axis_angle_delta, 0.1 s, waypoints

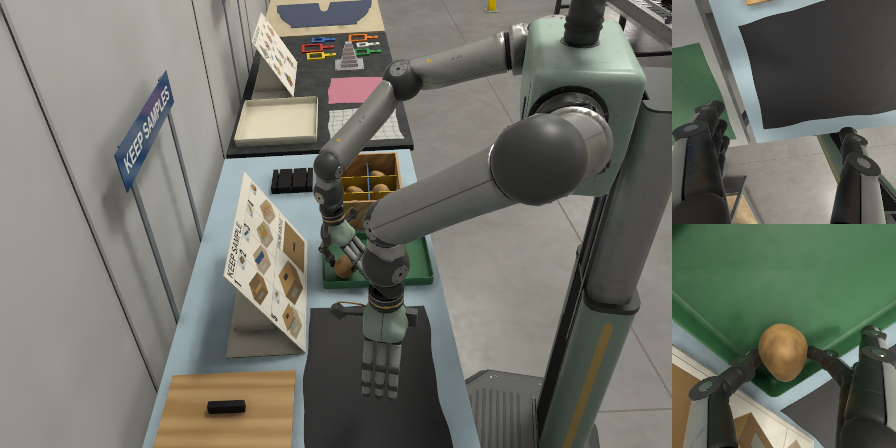R 539 -8 41, -12 4 -99, -95 30 13, 48, tips 0 -34 144, 23 89 140, 0 32 146, -23 89 140. L 348 439 230, 0 0 -100, 0 -100 0, 126, tips 0 76 145, 23 -74 147, 0 -74 147, -23 -74 147. Base. Camera 241 1103 1052, 22 -77 -60, -97 -23 -5

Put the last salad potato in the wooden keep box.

right position: 0.0 -0.1 0.0; gripper: 3.4; thumb: 0.0 3.3 -1.2; index: 0.0 -0.2 0.1; middle: 0.0 -4.5 -2.1; ring: 0.0 -0.3 0.1
left position: 0.0 0.0 0.0; rotation: 0.68 -0.73 0.01 0.1
base: 0.0 0.0 0.0
